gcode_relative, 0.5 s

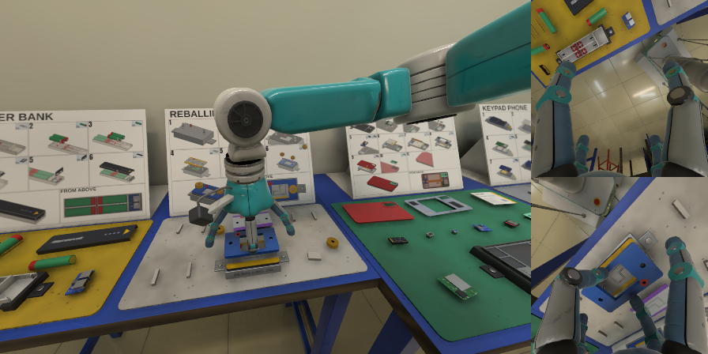R 388 -133 68, -1 -3 -100, 95 -32 0, 42, tips 0 -27 122, 75 0 122, 0 28 122, -75 0 122. L 404 273 270, 0 0 -100, 0 -100 0, 126, tips 0 73 123, 73 0 123, 0 -73 123, -73 0 123. Base. Camera 158 -43 313, 79 -41 -45, -46 -89 0

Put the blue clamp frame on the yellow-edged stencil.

T1 G91 G1 X-0.3 Y-0.7 Z-6.8 A0.0 B0.0 C0.0 S27.4
